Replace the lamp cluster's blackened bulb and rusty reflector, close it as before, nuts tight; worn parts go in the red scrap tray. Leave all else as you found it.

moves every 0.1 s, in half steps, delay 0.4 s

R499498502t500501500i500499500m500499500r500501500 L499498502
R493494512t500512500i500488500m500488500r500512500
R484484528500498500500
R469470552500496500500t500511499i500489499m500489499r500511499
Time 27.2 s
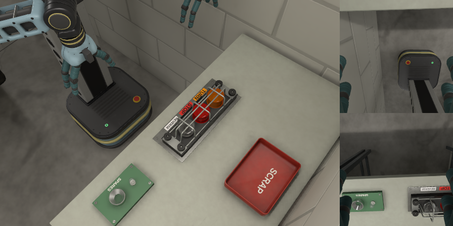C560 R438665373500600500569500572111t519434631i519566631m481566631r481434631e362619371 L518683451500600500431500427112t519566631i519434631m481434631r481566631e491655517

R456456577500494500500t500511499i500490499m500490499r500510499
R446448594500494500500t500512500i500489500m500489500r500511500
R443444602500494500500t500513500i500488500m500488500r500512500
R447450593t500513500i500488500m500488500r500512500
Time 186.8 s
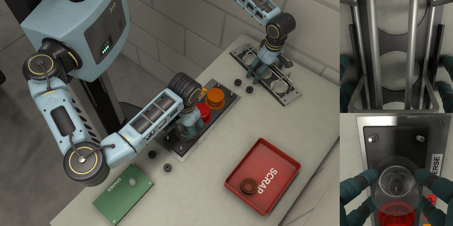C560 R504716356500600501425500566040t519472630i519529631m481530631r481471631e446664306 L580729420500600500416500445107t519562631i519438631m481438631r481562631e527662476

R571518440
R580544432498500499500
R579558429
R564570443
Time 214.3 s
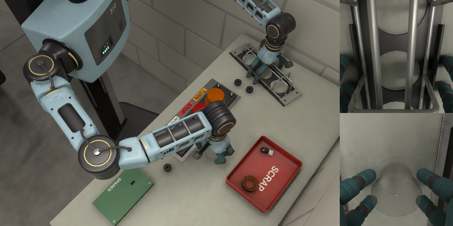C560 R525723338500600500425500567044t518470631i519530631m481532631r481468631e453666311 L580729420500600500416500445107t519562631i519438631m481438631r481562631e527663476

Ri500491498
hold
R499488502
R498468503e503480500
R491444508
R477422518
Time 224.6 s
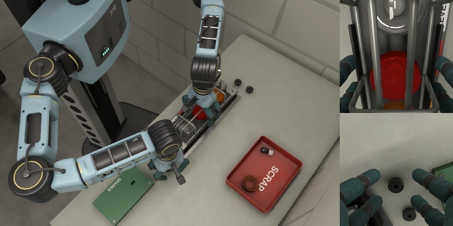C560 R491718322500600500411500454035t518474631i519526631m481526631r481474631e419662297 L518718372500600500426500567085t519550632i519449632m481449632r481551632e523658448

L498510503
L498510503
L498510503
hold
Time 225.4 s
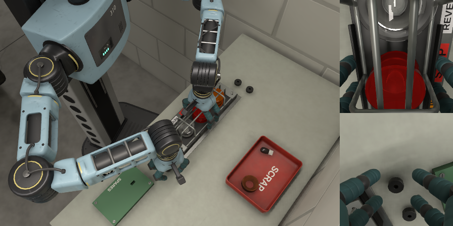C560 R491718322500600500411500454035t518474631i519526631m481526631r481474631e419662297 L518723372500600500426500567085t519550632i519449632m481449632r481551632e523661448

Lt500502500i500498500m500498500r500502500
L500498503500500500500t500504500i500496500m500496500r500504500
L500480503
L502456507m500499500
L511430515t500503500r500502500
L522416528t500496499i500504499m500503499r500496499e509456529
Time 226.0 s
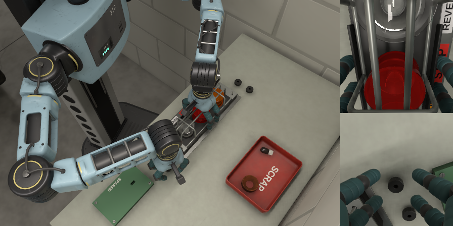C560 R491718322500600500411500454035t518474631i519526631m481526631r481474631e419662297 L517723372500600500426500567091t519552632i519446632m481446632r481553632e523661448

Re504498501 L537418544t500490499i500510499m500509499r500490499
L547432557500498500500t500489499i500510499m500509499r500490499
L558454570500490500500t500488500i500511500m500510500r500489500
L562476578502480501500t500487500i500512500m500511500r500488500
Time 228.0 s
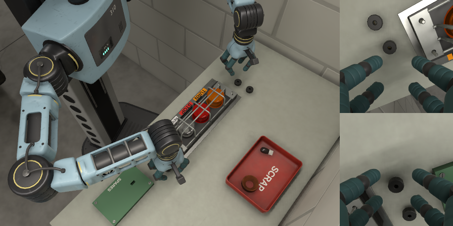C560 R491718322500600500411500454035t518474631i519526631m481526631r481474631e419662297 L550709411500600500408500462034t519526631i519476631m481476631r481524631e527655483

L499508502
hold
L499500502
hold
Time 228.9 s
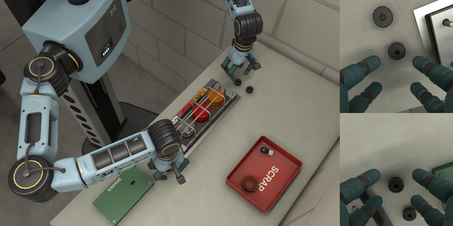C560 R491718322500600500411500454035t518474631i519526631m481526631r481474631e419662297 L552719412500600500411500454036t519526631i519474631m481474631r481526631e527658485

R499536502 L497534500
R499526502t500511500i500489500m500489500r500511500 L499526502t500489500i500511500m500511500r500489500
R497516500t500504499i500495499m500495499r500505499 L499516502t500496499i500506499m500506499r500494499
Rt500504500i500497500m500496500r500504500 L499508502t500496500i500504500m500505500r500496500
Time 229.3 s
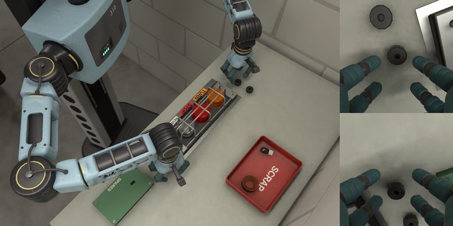C560 R492724322499600500411500454035t518474631i519526631m481526631r481474631e419663297 L552724412500600500411500454036t519526631i519474631m481474631r481526631e527660485

Rt500505500i500495500 Lt500499499i500502499m500502499r500498499
Rt500505500i500496500 Lt500494499i500507498m500508498r500493498
R499500502i500496500 Lt500491498i500513496m500513496r500487496
Rt500502499i500498499m500495499r500505499 Lt500490497i500515495m500514495r500486495
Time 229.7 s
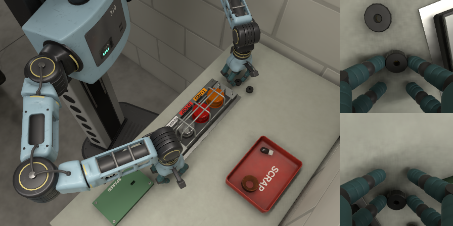C560 R492728322500600500411500454024t518480631i519520631m481520631r481480631e420665298 L552728412500600500411500454024t519520631i519480631m481480631r481520631e527662484

Rt500505498i500493497m500489497r500511497 Lm500509496
R498496503t500508496i500488495m500485494r500516494 L499496502t500490497i500516495m500506498
R498478503t500506497 L499476502m500503499r500497499
R498456503m500486495 L497454500
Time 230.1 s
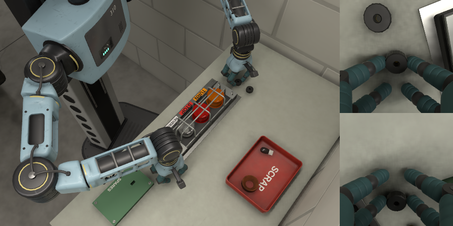C560 R491728322500600500411500454015t518484631i519516631m481520631r481480631e419665298 L552728412500600500411500454020t519518631i519481631m481489629r481511629e527663484

R502438507t500501500i500498499r500514495 L491434498
R508430513 L482430497e503468500
R519444529i500499500 L463444490
R529464541 L445468484
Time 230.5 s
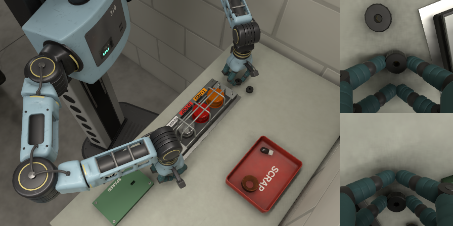C560 R491727322500600500411500454000t519491627i519506627m481518631r481482631e419665298 L552727412500600500411500454020t519518631i519482631m481494627r481507627e527662484

R538484553 L431488479
R542496558 L427498478
R540500557 L429500478
R534502552 L437502481
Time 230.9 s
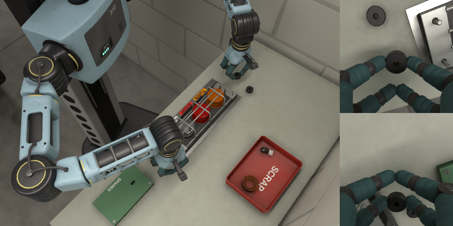C560 R493717325500600500411500454000t518492628i519506627m481518631r481482631e421662298 L548716411500600500411500454020t519518631i519482631m481494627r481507627e527658485

R521502535 L457500488
hold
hold
L497500500
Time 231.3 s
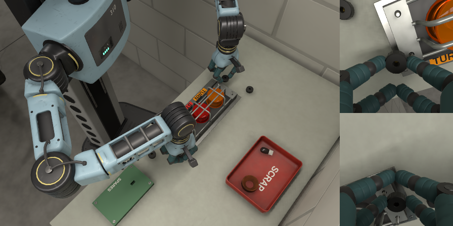C560 R500716334499600500411499454000t518492628i519506627m481518631r481482631e431663300 L537716407500600500411500454020t519518631i519482631m481494627r481507627e527657484

R499498502
hold
R500502500 L499504502
R501508498 L497510500
R501516498 L497518500
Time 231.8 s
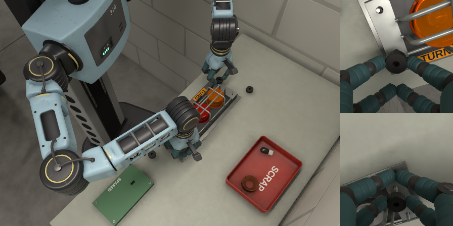C560 R502716337500600500411500454000t518492628i519506627m481518631r481482631e435663301 L533716406500600500411500454020t519518631i519482631m481494627r481507627e527657483

R500522500 L497522500
R499522502 L499520502
hold
L499506502
hold
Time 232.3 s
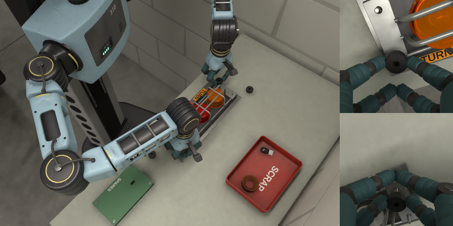C560 R503717337500600500411500454000t519492628i519506627m481518631r481482631e435664301 L533718406500600500411500454020t519518631i519482631m481494627r481507627e527658482

hold
R490500500498548499500 L506500505500550500500e501496496
R480498500498598499500 L515500506500600500500e501494496
R474498501498638499500 L521500505500638500500e501496496
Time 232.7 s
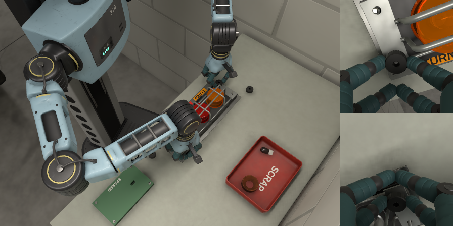C560 R503720337500600500411500454000t519492628i519506627m481518631r481482631e435665301 L533720406500600500411500454020t519518631i519482631m481494627r481507627e527659482

R472500504500650500500 L522500501500650500500e502496491
R474500508500650500500 L522500497500652500500
R476500512500642500500e488500496 L520500493500644500500t500493498i500512496m500502499r500498499
R485500511500604500500t500497501i500503501m500490497r500510497 L513500492500606500500t500498500i500504499m500501500r500499500
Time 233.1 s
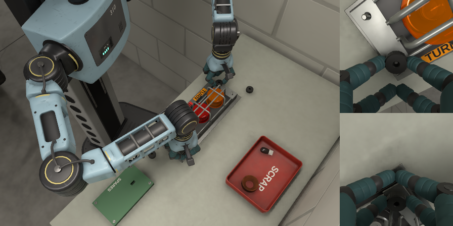C560 R501720336500600500401500483000t518492628i519506627m481518631r481482631e434665301 L534720406500600500401500483020t519518631i519482631m481494627r481507627e527659483

R492500507502554501500t500491502i500510503m500498499r500502499 L505500496500554500500t500501500i500499500m500499500r500501500
R503500500502478501500t500487503i500515504m500503500r500497500 L495500504500476500500t500503500i500497500m500497500r500503500
R510500493499412502500i500513503m500504500r500496500 L487500511501412498500t500504500i500496500m500496500r500504500
R518498493500368500500t500494501 L482500511501368498500e499498512
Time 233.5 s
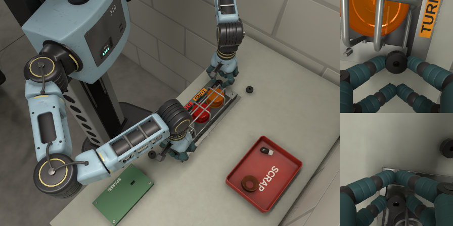C560 R497720337501600500421501562000t518492628i519506627m481518631r481482631e431665300 L538720405500600500422500562020t519518631i519482631m481493627r481507627e527658482

R521498495500350500500t500504500i500497500m500497500r500504500 L476498509501352498500t500495500i500506500m500494504r500506504
R523498499500350500500t500504500i500496500 L475498504500350500500t500495500i500506500
R520500503498358499500t500504500 L476498499500358500500t500495500i500506500
R514500505498396499500t500501500i500500501m500501500r500501499 L481500499500396500500t500498499i500504498m500501500r500499500
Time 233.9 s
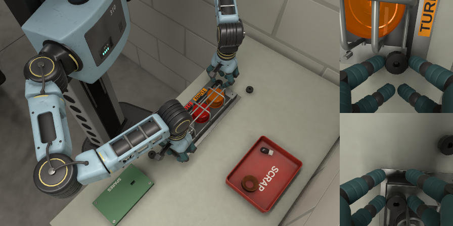C560 R498720337500600500414500551024t518479631i519519631m481521631r481478631e431665300 L537720406500600500414500551027t519522631i519478631m481490627r481510627e527659481

R505498504498446499500t500502499i500497499m500496499r500506498 L490500500500446500500t500494497i500510496m500507497r500493497
R493498500500524500500t500505498i500491497m500490497r500511496e498494499 L502500504500522500500t500490496i500515494m500513495r500488495e501496498
R484498498500588500500t500508497i500487495m500485495r500516495 L512498504500588500500i500515494m500511495r500489495
R476498499500632500500 L519498504500632500500t500490497i500516494m500508497
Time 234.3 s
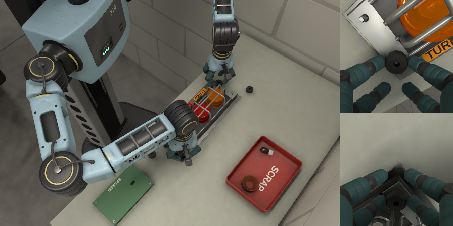C560 R502720337500600500404500470017t518483631i519517631m481520631r481480631e434665301 L534720406500600500404500471022t519519632i519481632m481485631r481515631e527659482

R473498503500648500500r500515495 L522498501500648500500m500505498r500495498e501498496
R474498508500650500500i500498499 L521498495498650499500e502494491
R477498511500642500500 L519498491497642500500t500493498i500511497m500503499r500496499
R485498511500604500500t500497501i500504501m500491497r500510496 L513498492500604500500t500498499i500504499m500501499r500499499
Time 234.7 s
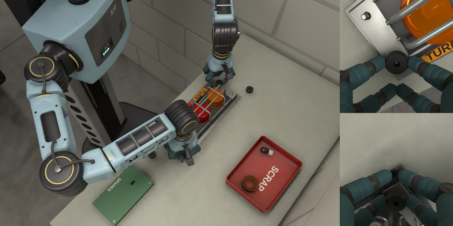C560 R501720336500600500401500484002t518489628i519508628m481518631r481481631e434664301 L534720406500600500401500484020t519518631i519482631m481494628r481507627e527659482

R491498506500554500500t500492502i500511503m500499499r500503498 L505498496500554500500t500501500i500499500m500499500r500501500
R501498498500476500500t500488503i500516504m500504500r500497500 L495498504500478500500t500503500i500497500m500497500r500503500
R510498493500412500500t500490502m500504500r500497500 L486498509500412500500t500504500i500496500m500496500r500504500
R518498493500368500500m500504500r500497500 L479498512500368500500e499500512
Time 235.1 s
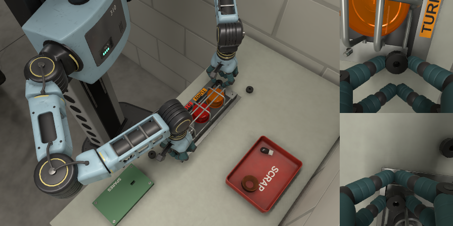C560 R497720337500600500421500562000t519491628i519505627m481518631r481481631e431665300 L538720405500600500421500562020t519518631i519482631m481494628r481507628e527658482

R521498495500352500500t500504500i500497501m500497500r500504500e516492505 L476500509501352498500t500496500i500505500m500494503r500506503e501498508
R523500499500350500500t500504500i500497500r500504500 L475500504501350498500t500496500e500498500
R520500503500358500500t500504500i500496500r500504500 L477500501500358500500t500495500
R515500503500396500500t500503500i500497500m500496500r500499500 L481500499500396500500t500499500i500502499
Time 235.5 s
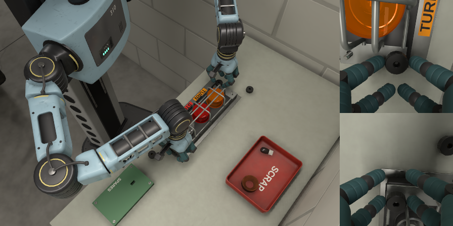C560 R498720337500600500414500550024t518479631i519520630m481521631r481478631e431665300 L537720406500600500414500551028t519522631i519478631m481491628r481510628e527659481

R506498505498446499500t500501500m500498500r500504499 L490498500500446500500t500496498i500508497m500505498r500495498
R494498501498524499500t500504499i500493498m500493498r500509498 L502498504500522500500t500493497i500513495m500511496r500490496
R484498498500588497500t500506497i500489495m500487495r500515495 L512498504500588500500t500491497i500516494m500513495r500488495
R477498498501632498500t500507497i500489495m500486495r500515495 L519498504500632500500m500509496e501496496
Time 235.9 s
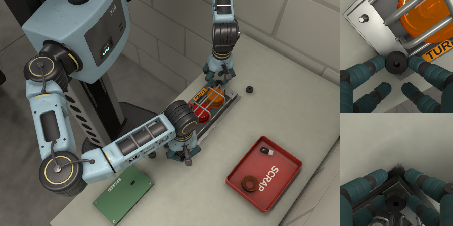C560 R502720337499600500404499471018t518483631i519517631m481519631r481480631e434664301 L534720406500600500404500471022t519519631i519481632m481486631r481515630e527658482

R473498503501648498500 L522498501500650500500t500491497r500494498e501494496
R475498507500650500500i500497499 L521498495499652502500e502494491
R477498511500642500500 L519498491499642502500t500493498i500512496m500504498r500496498e501500488
R483498510500604500500t500497501i500503502m500491497r500510497 L513498492497604500500t500498500i500504499m500501500r500499500e502498487
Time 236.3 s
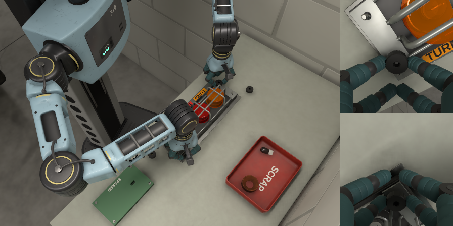C560 R501720336500600500401500484004t518488629i519509628m481518631r481481631e434665301 L534720406500600500401500484020t519519630i519482631m481494628r481507627e527659482

R491498506502554501500t500492502i500511503m500498499r500502499 L505498496498552499500t500501500i500499500m500499500r500501500e500500493
R501498498502478501500t500488503i500516504m500504500r500497500 L495498504498476499500t500503500i500497500m500497500r500504500
R510498493500412503500i500514503m500504500r500496500 L486498509501412498500t500504500i500496500m500496500r500504500
R518498493500368500500m500504500e515492503 L479500512500370500500m500497500
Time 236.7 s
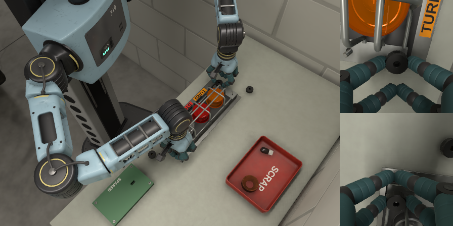C560 R498720337501600500421501562000t519491628i519505627m481518631r481482631e431665300 L538720405499600500422499562020t519519630i519482631m481494628r481507628e527658481

R521498495500350500500t500504500i500497501m500496500r500505500e521492505 L476500509500352500500t500496500i500505500m500493503r500505503e497500508
R523498499498350499500t500505500i500496500m500496500r500505500e521492505 L475500504500350500500t500496500i500505500e498498503
R520500503498358499500i500496500r500505500 L476498499500358500500t500496501i500506500e500498500
R514500505500396500500t500499500i500499500m500499500r500502499 L481498499500396500500t499500500i500503499m500499501
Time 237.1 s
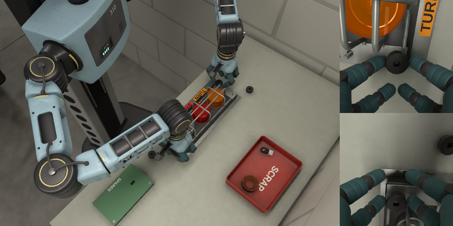C560 R498720337500600500414500551024t518479631i519519630m481521631r481478631e431665300 L537720406500600500414500551027t519522631i519479631m481491628r481510628e527659481

R505500504500446500500t500502499i500495499m500495499r500507498 L490498500500446500500t500496498i500508497m500506498r500495498
R493498500500524500500t500506498i500490497m500489497r500512496 L502498504500522500500t500492497i500514495m500511496r500489496
R484498498500588497500t500509497i500487495m500485495r500516494 L511498505500588500500t500491497i500516494m500513495r500487495
R476498499500632497500 L518498503500632500500i500515494r500491496e501498496
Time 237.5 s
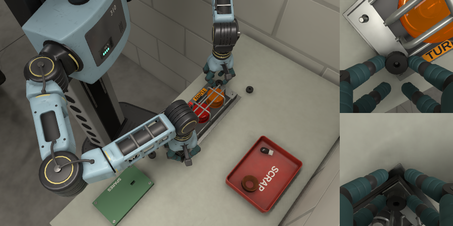C560 R502720337500600500404500471017t518483631i519517631m481520631r481480632e434664301 L534720406500600500404500471023t519520632i519481632m481485631r481515631e527658482

R473498503500648500500 L522498501500648500500t500490497i500516494m500507497r500494497e502494491
R475498507500650500500t500501500i500498499m500487495 L521498495500650500500
R477498511500642500500 L518498493500642500500
R485498511500602500500 L512498494500602500500
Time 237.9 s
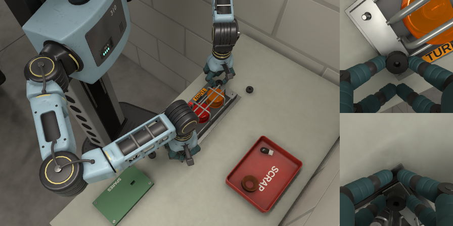C560 R501720336500600500401500484001t518490629i519507628m481518631r481481631e434664301 L534720406500600500401500484020t519519631i519482631m481494628r481507628e527659483

L505498496500556500500
R496498502
Rt500494502i500510504m500497500r500504500
Rt500494503m500496501r500505500
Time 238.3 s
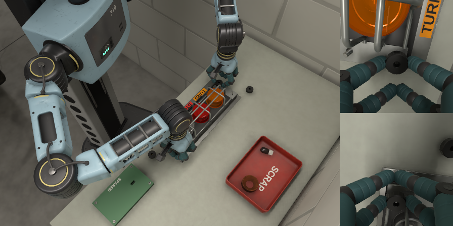C560 R497720337500600499421501562000t518491628i519505627m481518631r481482631e431665300 L538720405500600500421500562020t519518631i519482631m481494628r481506628e527658481

Rm500495500
Ri500504502m500494499r500507499
Rt500493500i500508501m500500499r500500499 Lt500493498i500512496m500504498r500496498
R497500500500504500500t500493500i500508501m500502499r500499499 L499498502500504500500t500498500i500504499m500501500r500498500
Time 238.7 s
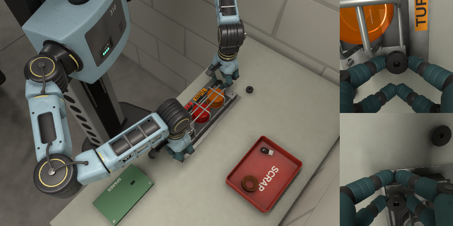C560 R497720338500600500432500573004t518488629i519509628m481519631r481481632e430665300 L538720405500600501432500573020t519518631i519482631m481494628r481506628e527659480

R499500502500498500500i500507500m500502498r500498498 L498498503500498500500t500501500i500499500m500499500r500501500
R504500498500456500500 L492498507500458500500t500503500i500497500m500497500r500503500
R512498494500406500500m500501500r500498500 L487498511498408499500t500504500i500496500m500496500r500504500e499498512
R518498493500368500500m500501500r500498500 L479500512498368499500e499496512
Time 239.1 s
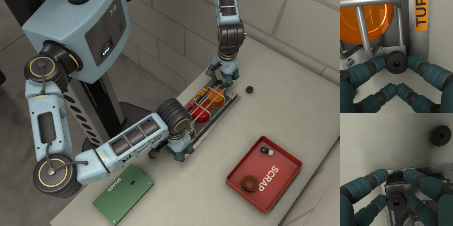C560 R497720338500600500431500573019t518482631i519517631m481520632r481481632e430665300 L538720405500600501432500573020t519519631i519482631m481494628r481507628e527659480

R521498495500352500500t500506500i500495500m500496500r500504500e516494505 L476500509500352500500t500495500i500506500m500494503r500506503
R522500501500350500500i500495500e522492507 L475500504500350500500t500495500i500506500m500495503
R520500503498358499500t500506500i500495500 L476498499500358500500t500495500i500506499
R514500505498396499500t500501500i500499500m500499500r500501500 L481500499500396500500t500498499m500501500r500499500
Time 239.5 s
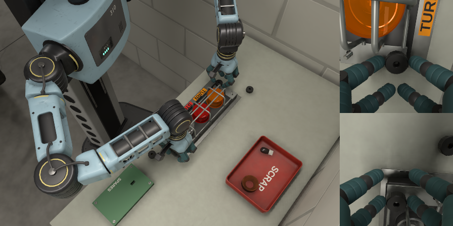C560 R498720337500600500413500550028t518478631i519522631m481521631r481479631e431665300 L537720406500600500414500551027t519522631i519479632m481491628r481510628e527659481

R505498504500446497500t500503498i500495498m500495498r500506498 L490500500500446500500t500495498i500510496m500507497r500493497
R494498501500524500500t500506497i500490496m500489496r500512496 L502500504500522500500t500491497i500516494m500512495r500488495
R484498498500588500500t500508497i500487495m500486495r500515495 L512498504500588500500t500490497i500517494m500512495r500488495
R477498498500632500500i500491496r500515495 L519498504500632500500
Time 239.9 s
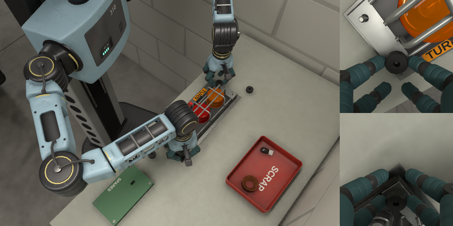C560 R502720337500600500404500470017t518484631i519518631m481519631r481480631e434664301 L534720406500600500404500471023t519519631i519480632m481486631r481514631e527658482

R473498503500648500500i500495498 L522498501500648500500e502498491
R474498508500650500500 L521498495500650500500e502494487
R477498511500642500500i500499500r500514495e488500496 L519498491500642500500t500493498i500512496m500504499r500496499
R483498510500604500500t500497501i500503502m500491497r500510497e494498498 L513498492500604500500t500498500i500504499m500501500r500499500
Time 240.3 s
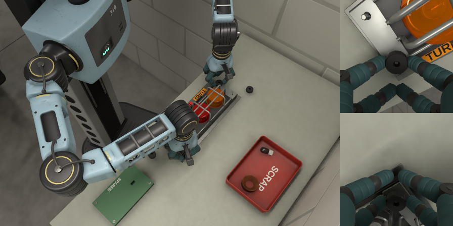C560 R501720336500600500401500484001t518491628i519508627m481518630r481481631e434665301 L534720406500600500401500484020t519518631i519482631m481494628r481506628e527659483

R491498506500554500500t500491502i500511503m500499499r500502499 L505498496500554500500t500501500i500499500m500499500r500501500
R501498498500478500500t500487503i500515504m500504501r500497500 L495500504500478500500t500503500i500497500m500497500r500503500
R510498493500412500500t500489502i500513503m500504501r500497500 L486500509500412500500t500504500i500496500m500496500r500504500
R518498493500368500500m500504501r500497500 L479500512498368499500
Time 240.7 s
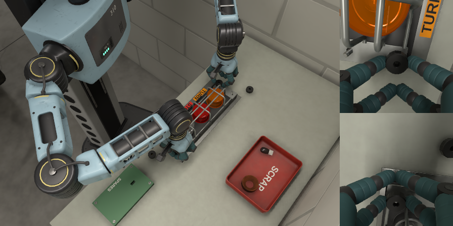C560 R497720337500600500421500562000t518492628i519506627m481518630r481481631e431665300 L538720405500600500421500562021t519519631i519482631m481494628r481507628e527658481

R521498495500350500500t500505500i500497501m500496500r500504500 L476498509498352499500t499495500i500506500m500494503r500506503
R523498499500350500500t500505500i500496500 L475498504500350500500t499495500i500506500e500500507
R520500503500358500500t500505500i500495500m500494500r500505500e522494507 L477498501500358500500t500494499i500506499m500496502e498498499
R515500503500396500500t500501499i500498499m500497499r500504499 L481500499500396500500t500498499i500505498m500501500r500499500
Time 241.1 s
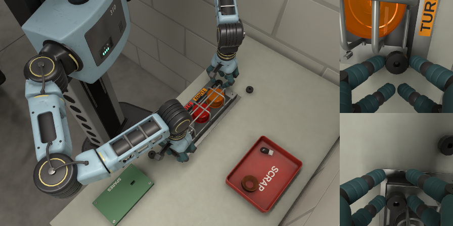C560 R498720337500600500414500551024t518479631i519520630m481521631r481479631e431665300 L537720406500600501414500551028t519523631i519479632m481491628r481510628e527658481

R506498505498446499500t500503498i500494497m500492497r500508497 L490498500500446500500t500495498i500510496m500507497r500493497
R494498501498524499500t500506497i500489496m500487495r500514495 L500498503500522500500t500491497i500515494m500513495r500488495
R484498498498588499500t500506497i500489495m500486494r500515494 L511498505500588500500t500490497i500516494m500512495r500488495
R476498499501632498500i500493497 L519498504500632500500i500516494e501498496
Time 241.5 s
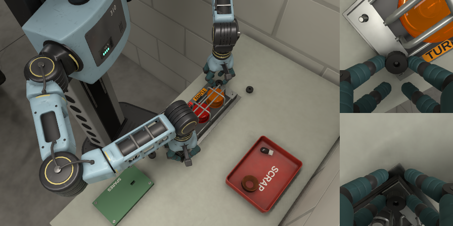C560 R502720337499600500404500470016t518484631i519517631m481519632r481480632e434665301 L534720406500600500404500471022t519519631i519481632m481486631r481514631e527659483

R473498503501648498500t500502500i500497499 L522498501500650500500e502494491
R475498507500650500500 L521498495500650500500
R477498511500642500500m500487495r500514495 L519498491500642500500t500493498i500513496m500504498r500496498
R485498511500604500500t500497501i500504502m500491497r500510497 L513498492500604500500t500498499i500504498m500502499r500499499
